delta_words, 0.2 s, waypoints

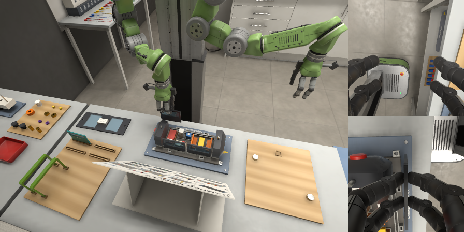R -73 640 614, 3 100 0, 28 0 96, 0, tips 19 -7 146, 18 8 146, -18 8 146, -18 -8 146. L 505 576 644, 0 100 -1, -24 0 -97, 69, tips 18 43 147, 18 -42 146, -18 -42 147, -18 42 146. Base. Camera 776, -5 74 67, 100 6 0

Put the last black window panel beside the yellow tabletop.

R right 50 up 2 near 24 tipright 1t500513494i500481491m500482490r500518490 L right 0 open 1t500500500i500500500m500500500r500500500 B500500500
